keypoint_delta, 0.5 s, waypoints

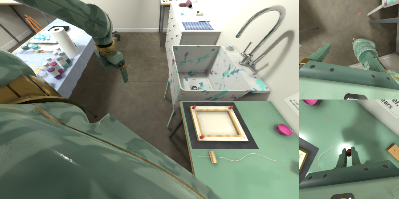R 652 465 -48, 13 98 12, 72 -1 -69, 15. L -160 336 364, 0 100 0, 82 0 -57, 110. Base. Head 35 57. Camera 561, 0 84 55, 100 0 0

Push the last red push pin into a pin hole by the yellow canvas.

R380523605494500495481501526 L500500500500500500500500500
